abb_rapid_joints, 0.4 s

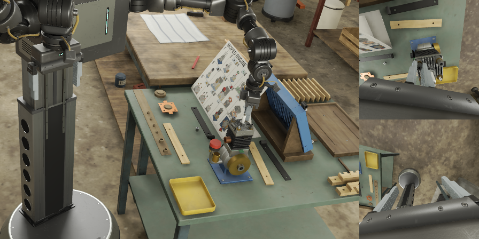R joints -29 146 45 97 -83 47 137, 477 -352 1391, 0 0 -100, 0 -100 0, 110. L joints 97 48 -112 81 -74 7 164, 558 440 1049, 0 0 -100, 66 -75 0, 12. Torso joints 888. Base. Camera 1392 -956 2086, -52 63 -57, 69 71 15
T_ROB_R: MoveAbsJ [-28.7,146.4,45.1,97.3,-82.6,46.6,136.6], vmax, fine, tool0;
T_ROB_R: g_MoveTo 110.0;
T_ROB_L: MoveAbsJ [96.7,47.8,-112.0,80.9,-74.0,7.0,164.3], vmax, fine, tool0;
T_ROB_L: g_MoveTo 11.9;
Set_torso [888.3];
Set_base [0.0,0.0,0.0];

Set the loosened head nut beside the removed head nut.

T_ROB_L: MoveAbsJ [96.8,47.8,-112.1,80.9,-73.9,7.1,163.3], vmax, fine, tool0;
T_ROB_L: g_MoveTo 26.9;
Set_base [0.1,0.0,0.0];
